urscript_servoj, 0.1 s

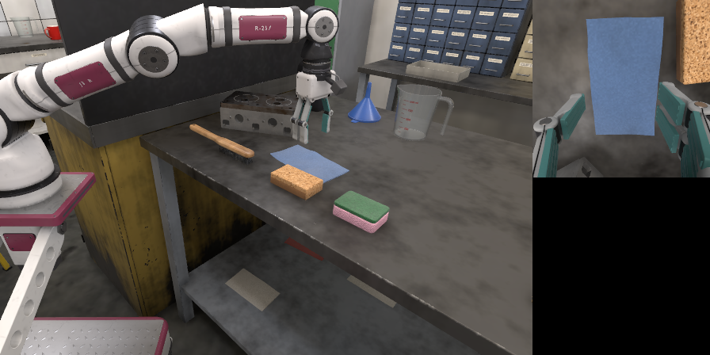R joints 90 63 21 28 -19 88 -117, 389 -721 954, 1 -4 -100, -60 80 -4, 76. Torso joints 316. Camera -402 -585 1281, 86 -2 -50, -2 -100 1
servoj([1.5640, 1.0998, 0.3684, 0.4848, -0.3238, 1.5426, -2.0370])
rq_move(93)
set_torso([0.316])

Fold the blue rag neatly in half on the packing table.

servoj([1.5695, 1.1031, 0.3673, 0.5107, -0.3225, 1.5244, -2.0347])
